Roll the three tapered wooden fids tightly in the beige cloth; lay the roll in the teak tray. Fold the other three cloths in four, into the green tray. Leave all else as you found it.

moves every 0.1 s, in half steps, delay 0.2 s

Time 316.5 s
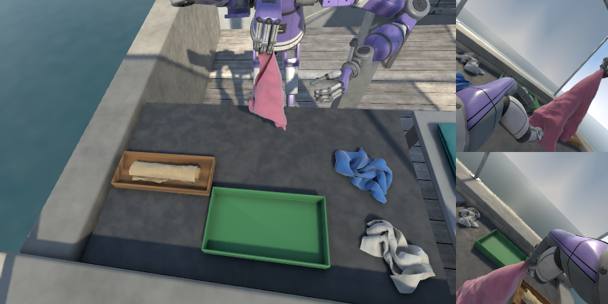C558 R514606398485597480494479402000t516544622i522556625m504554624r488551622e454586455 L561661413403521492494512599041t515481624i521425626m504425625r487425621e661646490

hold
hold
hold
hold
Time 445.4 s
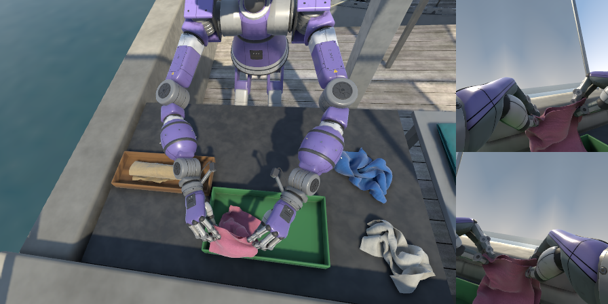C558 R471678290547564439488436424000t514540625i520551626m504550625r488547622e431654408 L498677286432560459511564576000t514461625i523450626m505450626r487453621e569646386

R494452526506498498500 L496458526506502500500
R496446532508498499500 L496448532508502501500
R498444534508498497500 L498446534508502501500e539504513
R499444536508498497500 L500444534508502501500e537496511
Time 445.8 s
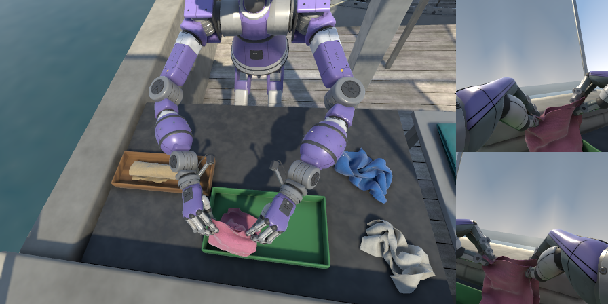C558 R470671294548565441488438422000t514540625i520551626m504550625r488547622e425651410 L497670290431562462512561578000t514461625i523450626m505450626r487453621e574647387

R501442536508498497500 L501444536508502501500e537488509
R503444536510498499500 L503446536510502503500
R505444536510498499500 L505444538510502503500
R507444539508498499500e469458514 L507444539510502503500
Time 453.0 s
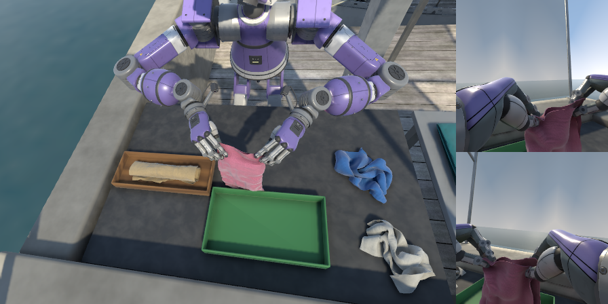C558 R479647339554566448488444418000t514540625i520551626m504550625r488547622e394640427 L506647335429562468512556582000t514461625i523450626m505450626r487453621e610648401

R497524460494502502500 L497524460494498498500e483510489
R497524460494502502500 L497524460494498498500e483510489
R497526460494502504500 L497524458492496497500e479516488
R497526460494502504500 L495526460492496497500
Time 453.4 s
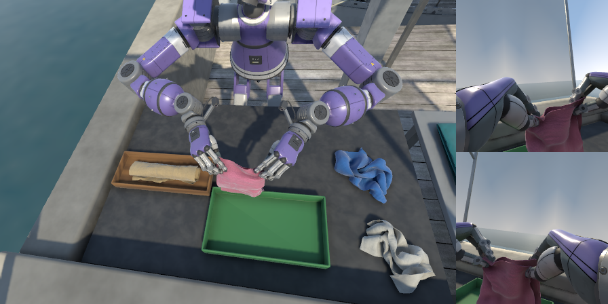C558 R478652329552565444489441420000t514540625i520551626m504550625r488547622e397643423 L505652326430562464511559580000t514461625i523450626m505450626r487453621e606651399

R495526460492502503500 L495526460492498497500
R497524460492502503500 L497526460492498497500
R497524460492504503500 L497526460492496499500
R497524458492504503500 L497524458492496499500
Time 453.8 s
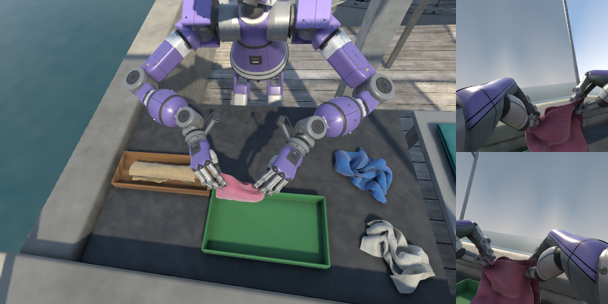C558 R477657321549564440490436424000t514540625i520551626m504550625r488547622e401648420 L504657317432561459511564576000t514461625i523450626m505450626r487453621e602655396

R497524458492502503500 L495524460490498497500
R497522460492502503500 L495522460490498497500
R495524460492502503500e527522486 L497524458492496499500
R495522458492502501500e531522486 L497524458492496499500
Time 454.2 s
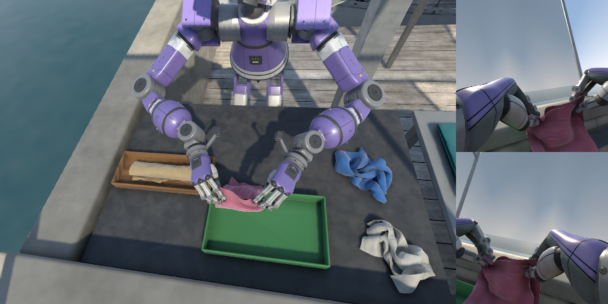C558 R476662311546561436490432428000t514540625i520551626m504550625r488547622e407653417 L503662308434559454511568572000t514461625i523450626m505450626r487453621e596659395

R497522458492502501500e535524486 L497522458492496497500
R497522458492502503500 L495520458490496497500
R495522458492504503500 L495522458490496499500
R495522458492504501500 L495522458492498499500
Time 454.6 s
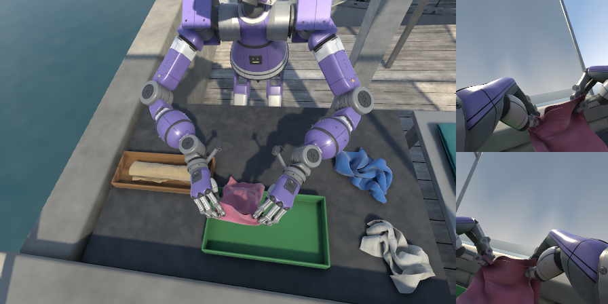C558 R476667302544558432491427432000t514540625i520551626m504550625r488547622e413658414 L502667298435557449510572568000t514461625i523450626m505450626r487453621e588663393

R497520456492502501500 L497520456492498499500
R495518456492502503500 L497518456492496499500
R495518456492502503500 L495522456492496497500
R495518458492502501500 L495518458492496497500
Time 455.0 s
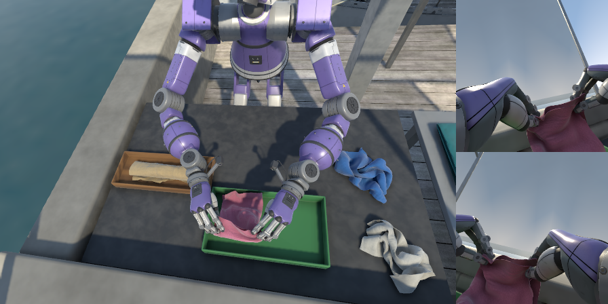C558 R474671292542555428491424436000t514540625i520551626m504550625r488547622e423664410 L501671289436554445509577564000t514461625i523450626m505450626r487453621e579667391

R496516468494502502500 L496512468494496500500
R497512480 L497510480496498500500
L499504490
hold
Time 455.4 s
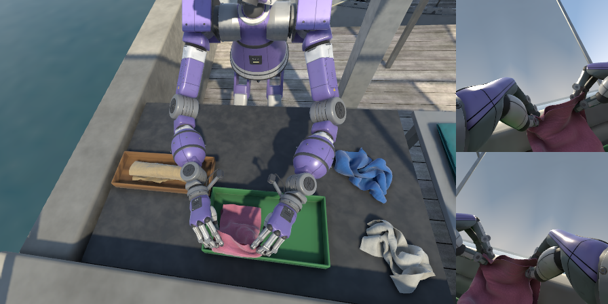C558 R473675284541552425492421440000t514540625i520551626m504550625r488547622e437669407 L500675281438551441508579560000t514461625i523450626m505450626r487453621e567668389

R500498500
R500500500
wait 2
R500504500504500498500 L500506500504500500500
R498510502510500499500 L498512502510502499500
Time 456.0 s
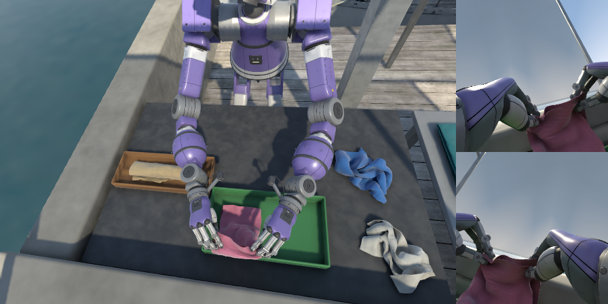C558 R473675284540552425492420440000t514540625i520551626m504550625r488547622e440669406 L500675280438551440508580560000t514461625i523450626m505450626r487453621e565668388

R496514504516498497500 L498516504518502499500
R495516508520498495500 L497516508522502500500
R495514512522498496500 L497512514522500498500
R497508518524500496500 L499506518522500498500
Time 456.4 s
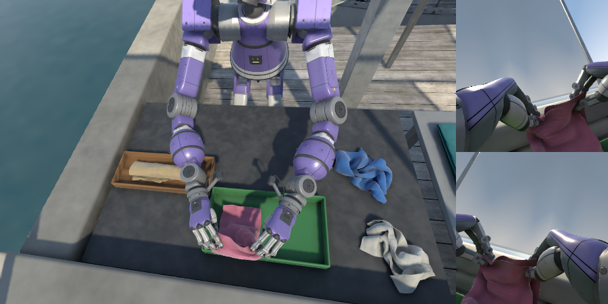C558 R473677284541557429491425435000t514540625i520551626m504550625r488547622e435666405 L499678281438556445509575565000t514461625i523450626m505450626r487453621e568665387

R498504524524500498500 L500504524522500498500
R500504530524500498500 L502502528522500498500
R500506534522498498500 L502504532522500496500
R499506536522498498500 L501504536522502496500e537446489
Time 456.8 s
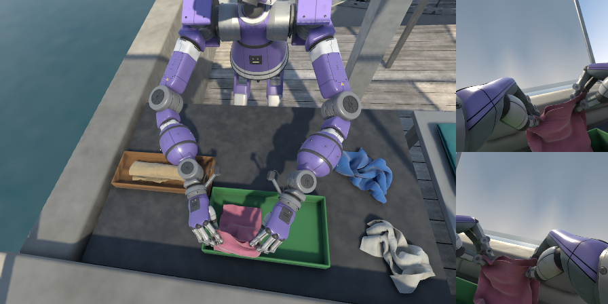C558 R473680288544566439489437423000t514540625i520551626m504550625r488547622e424654403 L499680285439565455510563577000t514461625i523450626m505450626r487453621e575658384

R501508536520500497500 L501508536520502497500e533452492
R502510534520500499500e476450498 L502510534520500497500e526462498
R502514534518500499500e482456501 L502514534518500497500e520472497
R500514532516500497500 L502516532516500497500
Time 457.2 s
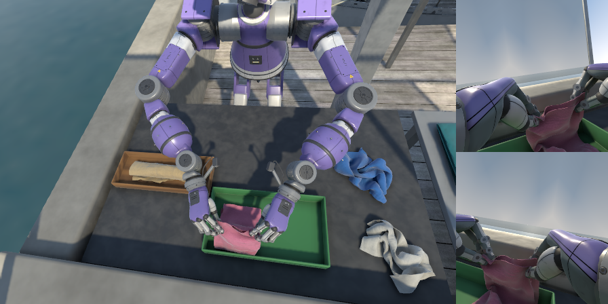C558 R473681295545573449488448415000t514540625i520552626m504550625r488547622e416643403 L499681291440572464512552585000t514461625i523450626m505450626r487453621e583648382

R500520532514500497500 L502520530514500497500
R502520530514498499500 L502520530514500497500
R502520528514498501500 L502520530514502499500
R502520528516500499500 L502522528514502497500
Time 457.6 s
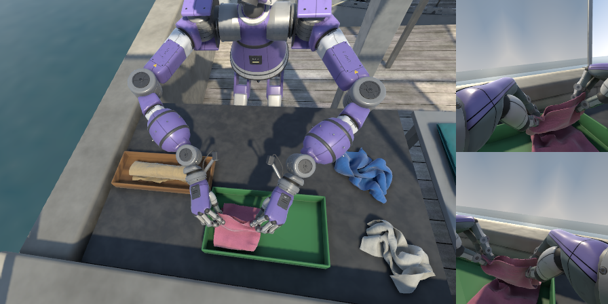C558 R473685304547578459486461409000t514540625i520552626m504550625r488547622e413637404 L500685300442577475512539591000t514461625i523450626m505450626r487453621e587644382

R502524528516500499500 L500524526514500497500
R500524524514500501500 L498524526514500497500
R500528524514500501500 L500528524514500495500
R500528522514500499500 L500528522512500495500
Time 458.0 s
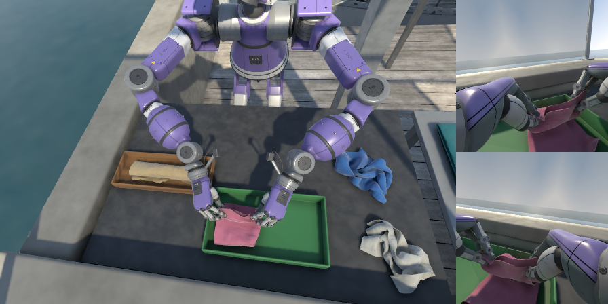C558 R474689309547582467486470406000t514540625i520552626m504550625r488547622e411633405 L500689306443580482513531594000t514461625i523450626m505450626r487453621e589642383

R501532520512500499500 L501532520512500497500
R501532516510500501500 L501532516510500499500
R501526512508500501500 L501524512508500499500
R501516508 L501518508
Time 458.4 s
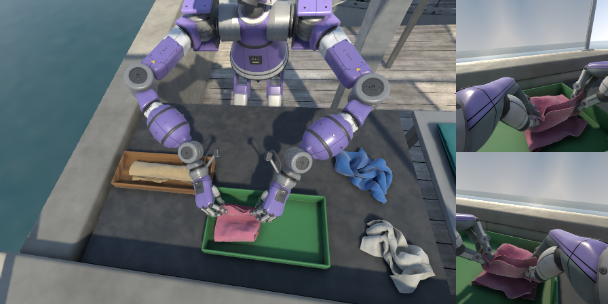C558 R474696315548585476486480403000t514540625i520552626m504550625r488547622e411632405 L501696311445583491514520597000t514461625i523450626m505450626r487453621e589642382

R500508504502500500500
hold
hold
hold
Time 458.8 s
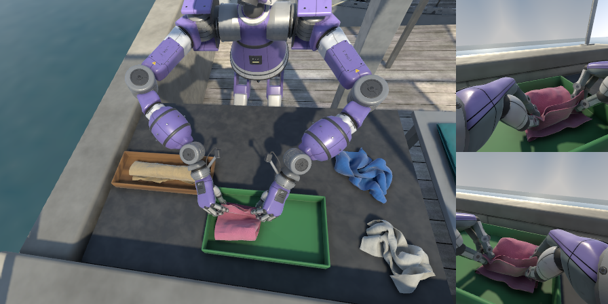C558 R474700317547586479486484402000t514540625i520552626m504550625r488547622e411633404 L501700313446584494514516598000t514461625i523450626m505450626r487453621e588643383

R500500500
hold
Rt503526489i499483493m500493496r500501500 Lt504473489i496515493m500508496r500499500
Rt502515494i500491496m500498498r500504500 Lt503484494i497507496m500502497r500496500
Rt501502499i501503500m500503500r500508500 L500500502t501496498i497499499m500497499r500492500
R500500502500498500500t501495499i501509500m500507500r500510500 L500500502500498500500t501505500i496490501m500493499r500492500
R500500504t501497500i500503499m500505500r500506500e500490498 L500500504t503504500i498495500m500496499r500493500
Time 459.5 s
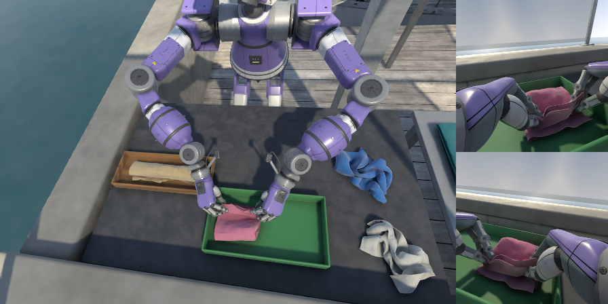C558 R474700317547586479486484402000t514540625i520552626m504551625r488548622e412633404 L501700313446584494514516598000t514460625i526451625m504449626r487452621e588643383

R502500504t500492500i500506499m500508500r500507500e500492498 L502500504t503508500i498491499m500493499r500492500
R502500506t500496500i500502499m500504500r500504500e500496498 L502500506t501504500i499495499m500496500r500495500
R502498506502500498500t500494500i500506500m500506500r500506500e496498504 L500500506502500500500t500506500i500494500m500494500r500494500
R501496508504500498500i500503500m500503500 L499498508504500500500i501496501m500496501r500496501
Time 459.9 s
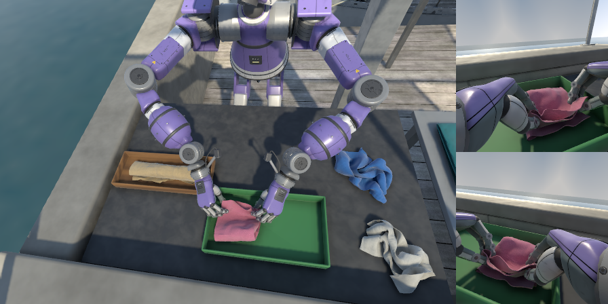C558 R474700318548586480487484402006t515537624i521558625m504558625r488557622e412632404 L501700314446584493513516598006t515464624i521443625m504442625r487443621e589643383

R503498514504500500500t500495500i500505500m500505500r500505500 L501496512504500498500t499505500i501496500m500495500r500495500e504484498
R501492518506500500500t500496500i500504500m500504500r500504500 L505492518506500498500t500505500i500496500m500496500r500495500
R500484526508500499500t500496500r500504500 L506484525508500499500i500497500m500497500
R498478528508500499500 L510478527508500499500t500502500
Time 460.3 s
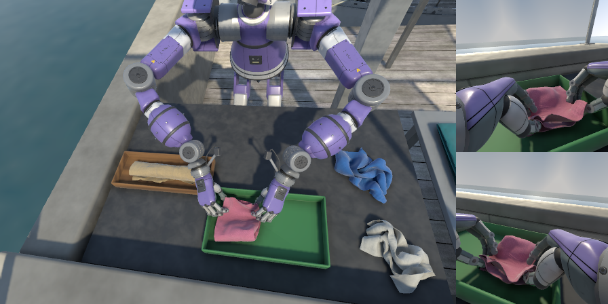C558 R475700320548586482487486402017t515531624i521563625m504563625r488563622e411631405 L501700316446584495513514598018t515470624i521436625m504436625r487436622e590642383

R496474528 L510474525
R494470524 L513468521502500500500
R490468521 L513466519
R489466519 L515466517
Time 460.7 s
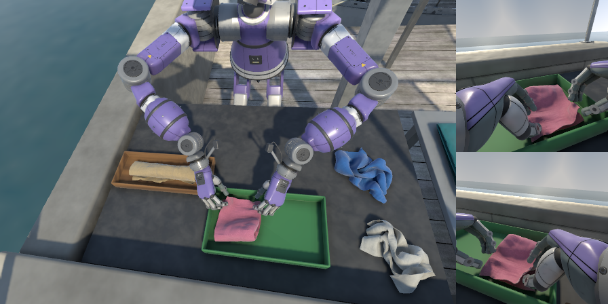C558 R474695325549586485487491401024t515527624i521566625m504566625r488567622e408626407 L503696321447585499513509599025t515473624i521434625m504433625r487433621e594638384

R491466517e485466515 L513466513
R491464515 L513466513
R493464516 L513464513e519474509
R491464515498500500500 L511462513498500500500e517476509
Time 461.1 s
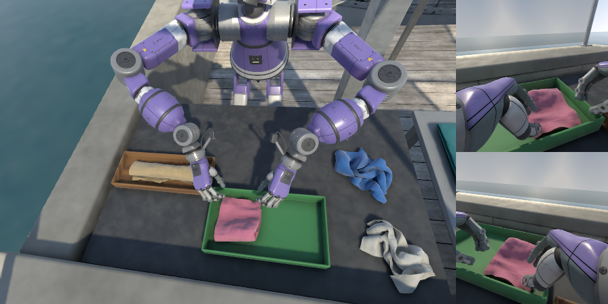C558 R472688330549586485487491401024t515527624i521566625m504566625r488567622e404620411 L506688325447585499513509599025t515473624i521434625m504433625r487433621e599634386

R491462515 L511462513496500500500e519480511
R493462514496500502500 L509464513496502502500e517484511
R495462512496500502500 L509462511496502502500
R495468510496498500500 L509468509496500500500
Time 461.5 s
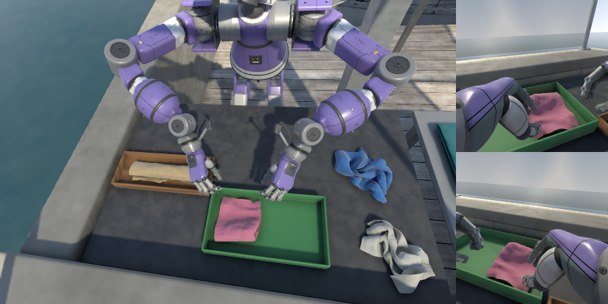C558 R470680333549586484486490401024t515527624i521566625m504566625r488567622e400615415 L509680328447585498513510599025t515473624i521434625m504433625r487433621e603630389

R495478508496498500500 L508478505496500500500
R498488504 L502486502
R498494500
hold
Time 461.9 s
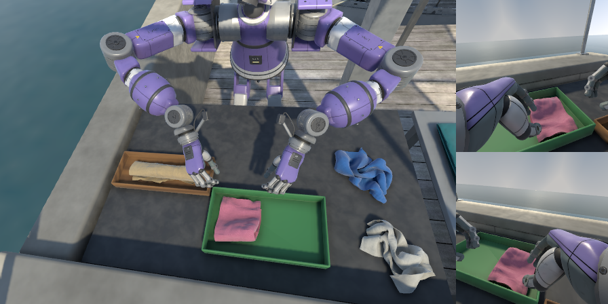C558 R469674335548586482487486402024t515527624i521566625m504566625r488567622e398612418 L511674330446584495513514598025t515473624i521434625m504433625r487433621e606627391

R500500500
hold
R498498504500500502500t500499500i500501500m500501500 L497502492498498498500t500497500i500501500m500501500r500501500
R491496507498500504500 L492504477494498494500t500493498i500504499m500502499
R483494511498500506500i500502500m500502500r500501500 L487508461491498489500t500499500i500501500m500501500r500503500
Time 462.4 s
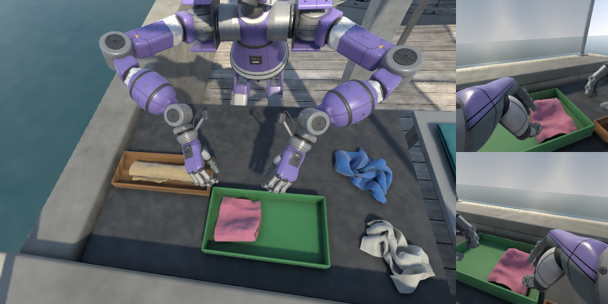C558 R469673335548586482487486402024t515527624i521566625m504566625r488567622e398612418 L511673330446584495513514598025t515473624i521434625m504433625r487433621e606627391

R479492515496500506500t500499500m500501500 L480512448489498485500t501493498i500504499m500502499
R479490519496500506500t500498500m500502500r500502500 L476514442489498481500t500502501i500500501m500501500e448498464
R482488521495500508500i500501500m500501500 L474518442489496479500t500499500i500501500r500502500e441494462
R488486521495500510500t500498500i500501500m500501500r500502500 L474520442489494479500t500494499i500504499m500502500r500502500
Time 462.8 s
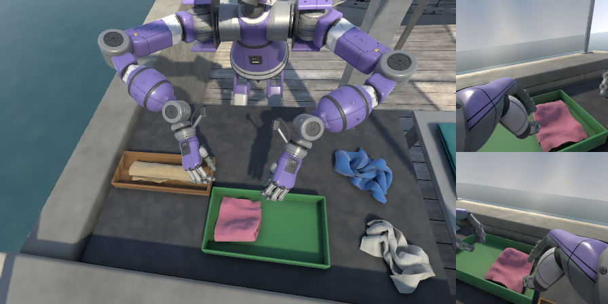C558 R467672337545587480488484402026t515526624i521568625m504568625r488568622e396612422 L509674324451587491513518598019t515469623i521436625m504435625r487434621e600627386

R496486522495500510500m500501500 L474522444489496479500t500500501i500502500m500502501
R500484522493498508500i500502500 L472524444489496479500t500497499i500503499m500501500r500502500
R502484522495498508500m500501500r500501500 L470526446491494479500t500503502i500499501m500501501
R500486522495496510500t500498500m500502500r500501500e497488510 L469530450493494479500t500499500
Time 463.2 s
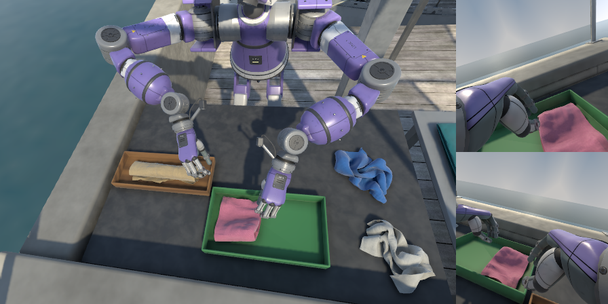C558 R463669342539589477489479403030t515524624i521569625m504569625r488570622e393611426 L503679309466592482514524596012t515465623i521439624m504437625r487437621e587627379

R502484522495496510500r500501500e497488510 L471534452493494479500t501493498i500504499m500503499
R502484524493496508500t500496500i500503500m500503500r500503500e493492516 L475542460493494479500t500498500i500501500m500501500
R502486528492498503500 L482556473496492478500t500492498i500505499m500503499
R502486526492500501500i500503500m500503500r500503500 L491548483495494482500t499505502i500498501m500500501
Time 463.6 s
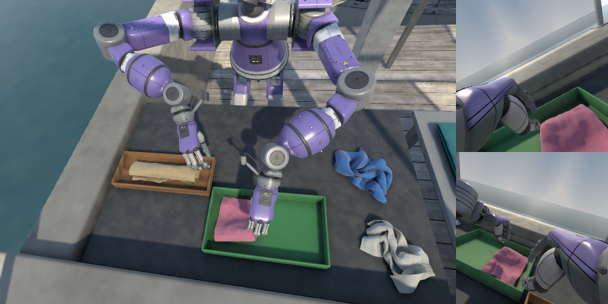C558 R464665347534590474493475404033t514523624i521571625m504571625r488571622e392609429 L497685298481595476514527595011t516465624i521439625m504438625r487439621e570629374

R501492518t501498500 L496538494497496488500
R501496508498500500500m500501500 L500522496
L500510500
L500502500500500498500t500501500
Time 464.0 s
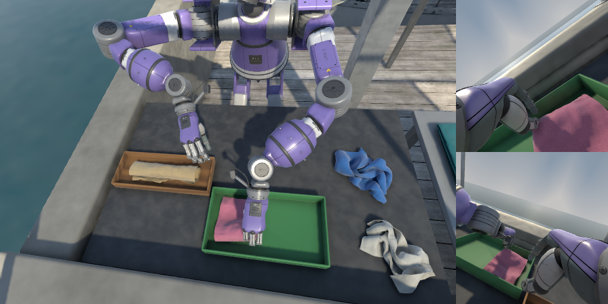C558 R464663352532590469494470405039t515520624i521574625m504574625r488574622e390610433 L495695294495596473514528595009t515464624i521441625m504439625r487439621e559634374

hold
hold
hold
L500502500
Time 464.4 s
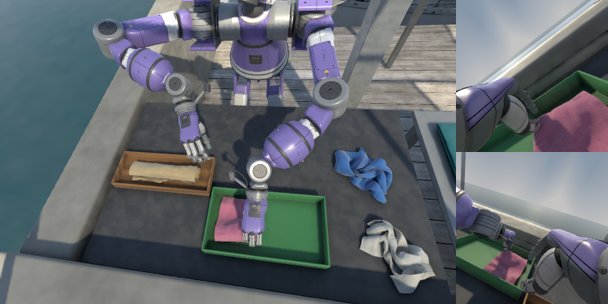C558 R464662352532589469494469405040t515519624i521574625m504574625r488575622e390610433 L495696293497596473514527595012t515467624i521440625m504439626r487439621e558635374

L500504500
L500508500
L500510500
L500512498
L500512498
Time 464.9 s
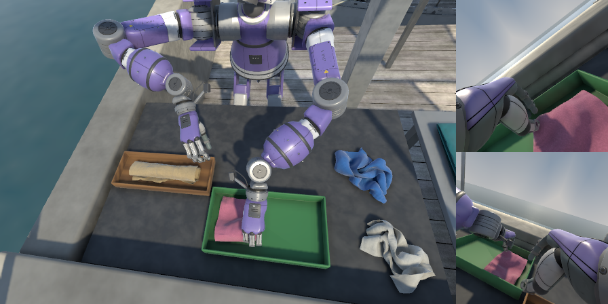C558 R464663352532589469494470405040t515519624i521574625m504574625r488575622e390610433 L495697293497596473514527595012t515467624i521440625m504439626r487439621e558635374

L500512500e496502498
L500512500e496502498
R500500502 L500512500e496504500
L500510498
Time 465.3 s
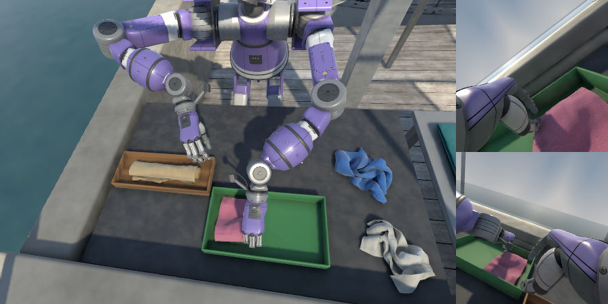C558 R464663352532589469494470405040t515519624i521574625m504574625r488575622e390610433 L495700293497596473514527595012t515467624i521440625m504439626r487439621e557636374

L500512500
L500512500
L500512500
L500512498
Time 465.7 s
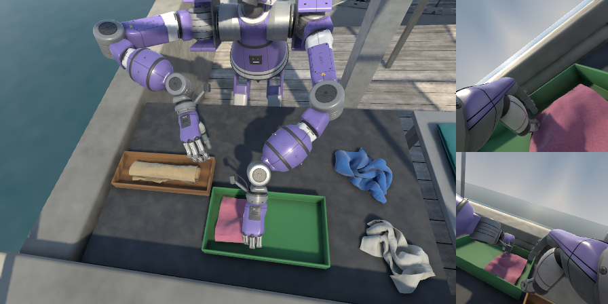C558 R464663352532589469494470405040t515519624i521574625m504574625r488575622e390610433 L495702293497596473514527595012t515467624i521440625m504439626r487439621e556637374

L498512498
L500512498
L500512500
L500512500
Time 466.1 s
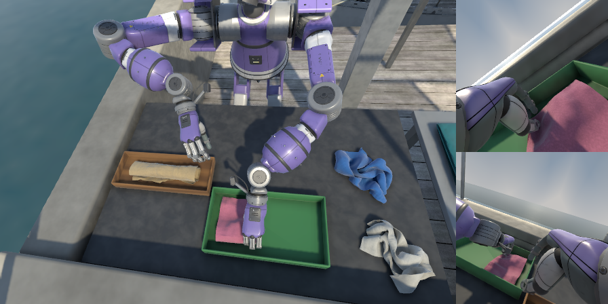C558 R464663352532589469494470405040t515519624i521574625m504574625r488575622e390610433 L495705293496596473514527595012t515467624i521440625m504439626r487439621e555639374

L500500500
hold
Lt501503501
hold
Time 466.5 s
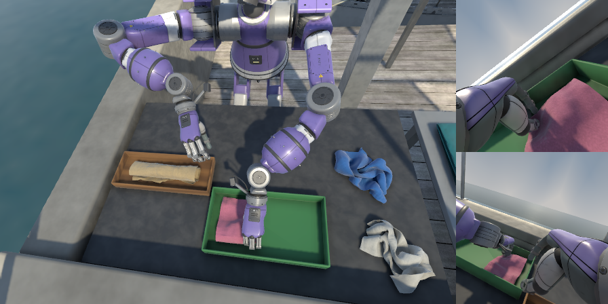C558 R464662352532589469494469405040t515519624i521574625m504574625r488575622e390610433 L495705293496596473514527595011t514465624i521440625m504439626r487439621e555640375

hold
hold
L502482502t501503500
L504460506t501505500i500498500m500498499r500498500
L505438508498500502500t500503500m500498500
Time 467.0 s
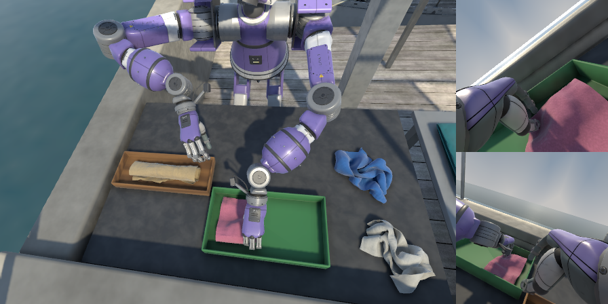C558 R464663352532589469494470405040t515519624i521574625m504574625r488575622e390610433 L495705293497596473514527595012t515466624i521440625m504439626r487439621e555640375

L511430511i500497500m500497500r500498500
L523428516498498502500t499501500i500497500m500497500r500497500e546454497
L535438520500498504500t499502500i500497500m500497500e556456502
L546442523500498504500t500503500i500497500m500497500r500496500
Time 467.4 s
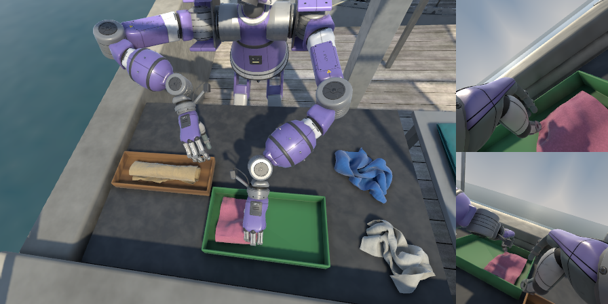C558 R464663352533589469494470405040t515519624i521574625m504574625r488575622e390610433 L496694295496596472513529595018t516470624i521438625m504437625r487437621e561634374

L554448526500498504500r500498500
L558454526498498504500t500503500i500497500m500497500r500497500
L560460526498498504500
L562462526498498504500t500503500i500497500m500497500r500497500e570476527
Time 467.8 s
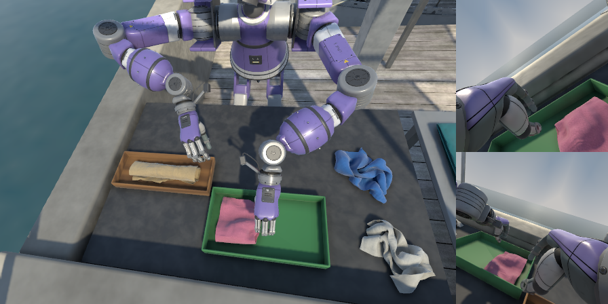C558 R464663352533589469494470405040t515519624i521574625m504574625r488575622e390610433 L505681299494595471511530595024t515473624i521434625m504434625r487433621e575626375

L562466528500498504500e564476529
L566466529500498502500t500503500i500497500m500497500r500497500
L568468529500498502500
L566470529498498502500t500503500i500497500m500497500r500497500
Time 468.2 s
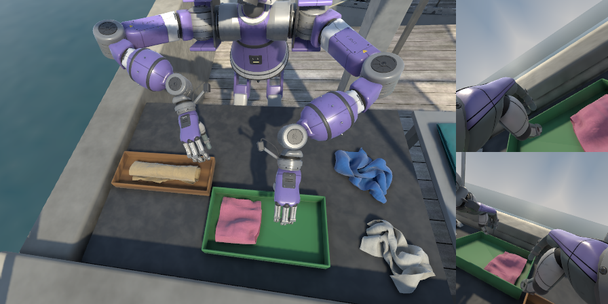C558 R464662352533589469494469405040t515519624i521574625m504574625r488575622e390610433 L518673305491595469509532594030t515475624i521431625m504431625r487430621e590621380

L566474529
L568476531500500502500t500502500i500498500m500498500
L570478531500500502500t500502500i500498500m500498500r500498500e560488554
L568482529498498502500e556490556
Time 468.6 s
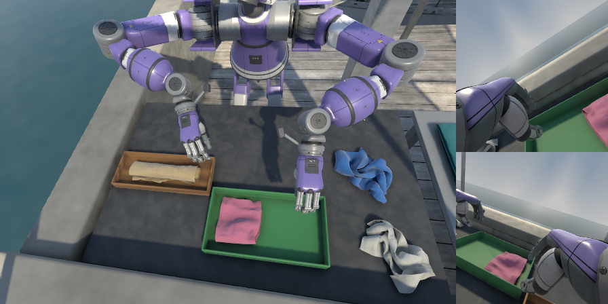C558 R464663352533589469494470405040t515519624i521574625m504574625r488575622e390610433 L533666311490594467507534594036t515478624i521428625m504428625r487427621e604619389

L568486529
L553490522
L535496515
L516498507
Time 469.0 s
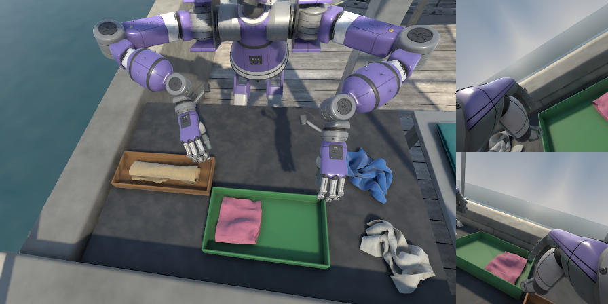C558 R464663352533589469494470405040t515519624i521574625m504574625r488575622e390610433 L548662317489593466506535594039t515480624i521426625m504426625r487425621e616618401

hold
hold
hold
hold
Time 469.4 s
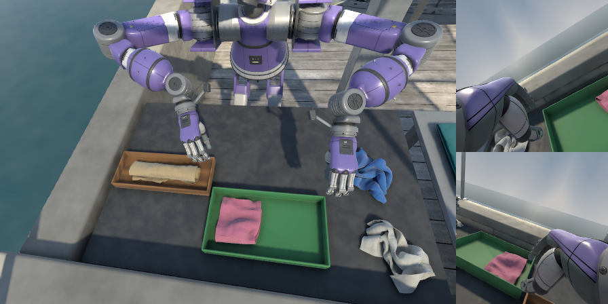C558 R464663352532589469494470405040t515519624i521574625m504574625r488575622e390610433 L552661319489593466506535594039t515480624i521426625m504426625r487425621e619618405

B500502500
B500504500
B500506500
B499507500
B499509500
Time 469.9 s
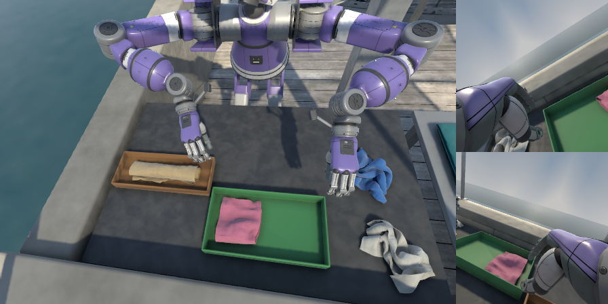C558 R464663352533589469494470405040t515519624i521574625m504574625r488575622e390610433 L553661319490594466506535594039t515480624i521426625m504426625r487425621e620618405

B499511500
B499512500
B499513500
B499514500
